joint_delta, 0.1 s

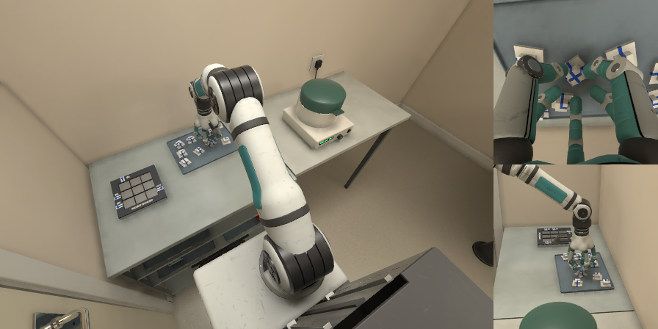R joints 4 50 75 0 54 -38, 708 -46 57, 0 0 -100, 83 56 0, 40, tips 0 -28 147, 27 -8 146, 16 22 147, -16 22 147, -27 -9 146. Torso joints 652. Base. Camera 8 150 790, 52 -29 -80, -49 -87 0

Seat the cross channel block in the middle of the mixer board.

R500517495500488499501t500500500i500500500m500500499r500500499l501500500 B500500500
